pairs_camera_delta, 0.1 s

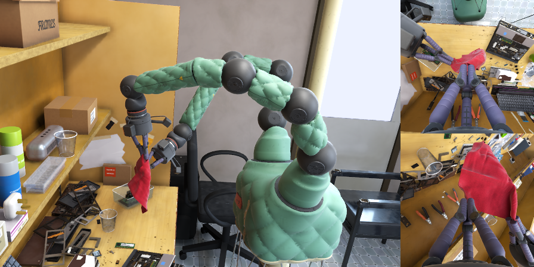R -214 144 1284, -58 60 -54, 76 17 -63, 2. L -191 76 1190, 10 92 39, 53 28 -80, 3. Camera 829, 8 -93 -35

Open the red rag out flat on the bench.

R: grip=-2 | L: position x=+0 y=+0 z=+0 grip=-3
